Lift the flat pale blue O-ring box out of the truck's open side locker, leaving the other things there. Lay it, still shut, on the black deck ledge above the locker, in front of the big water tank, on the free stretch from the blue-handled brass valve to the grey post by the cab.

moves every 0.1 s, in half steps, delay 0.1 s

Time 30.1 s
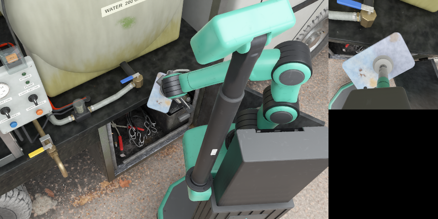C555 R511737437495582558567460562000e582641386

R538502595505532510500
R536502594505532516500
R531504591504528520500
R526506587505526523500
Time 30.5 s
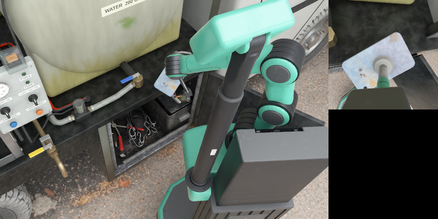C555 R519738457504581558583465543000e578641388

R521508583508526526500
R515512575507522528500
R511520563506518525500
R506526551505514523500
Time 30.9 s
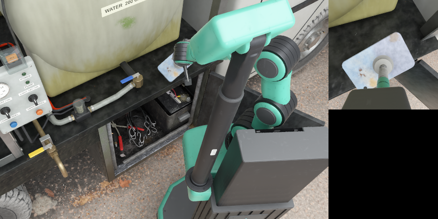C555 R524740475500580560595481525000e575642392

R502534530504508514500
R502534513502504507500
R500528506497500501500
R499522508490500499500
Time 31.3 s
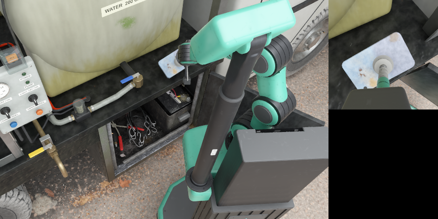C555 R525747482496579562598491518000e571644396

R500518513480500496500
R499520515473502493500
R501522515469502492500
R500522513469500492500
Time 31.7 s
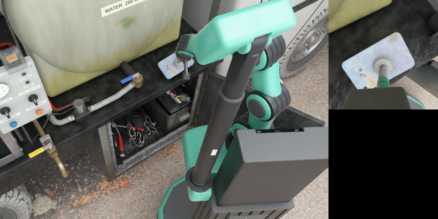C555 R524751484497587549598492519000e567644403

R501520511470500494500
R501518509472500495500
R502516507478500497500
R501512504485500501500
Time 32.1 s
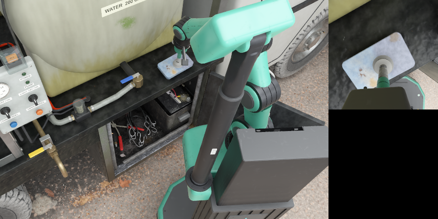C555 R524755486501597526598493520000e562647413

R501510503489500502500
R501508503491500501500
hold
hold
